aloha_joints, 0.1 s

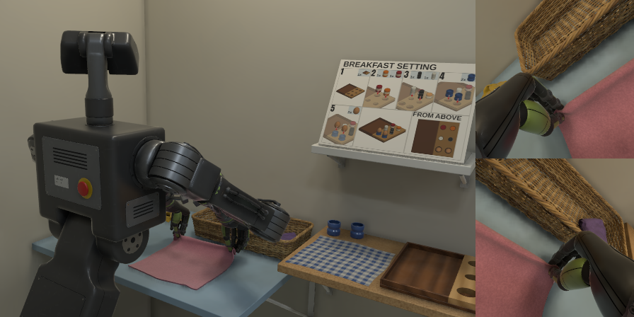R joints 54 22 -79 89 25 -72 70, 521 -47 45, -5 1 -100, 100 1 -5, 0, tips 13 45 122, 18 58 126, 4 57 126, -13 50 122, -27 52 109. L joints 29 30 -41 97 19 -73 41, 519 179 43, -5 0 -100, -100 0 5, 0, tips 16 -36 124, 22 -51 126, 5 -48 125, -12 -47 122, -28 -49 109. Torso joints 474. Base. Camera -708 -872 707, 81 53 -23, 55 -83 2
[0.502, 0.528, -0.724, 1.689, 0.332, -1.268, 0.718, 0.00, 0.016, -0.036, 0.124, 0.022, -0.051, 0.126, 0.005, -0.048, 0.125, -0.012, -0.047, 0.122, -0.028, -0.049, 0.109, 0.937, 0.390, -1.374, 1.560, 0.431, -1.258, 1.230, 0.00, 0.013, 0.045, 0.122, 0.018, 0.058, 0.126, 0.004, 0.057, 0.126, -0.013, 0.050, 0.122, -0.027, 0.052, 0.109, 0.474, 0.000, 0.000, 0.000]

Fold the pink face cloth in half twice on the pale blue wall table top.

[0.490, 0.542, -0.718, 1.729, 0.329, -1.283, 0.729, 0.00, 0.019, -0.068, 0.108, 0.019, -0.029, 0.115, 0.005, -0.037, 0.120, -0.012, -0.047, 0.122, -0.027, -0.049, 0.109, 0.938, 0.404, -1.372, 1.602, 0.424, -1.284, 1.241, 0.00, 0.019, 0.071, 0.108, 0.019, 0.037, 0.117, 0.004, 0.047, 0.121, -0.013, 0.051, 0.122, -0.027, 0.052, 0.109, 0.474, 0.000, 0.000, 0.000]
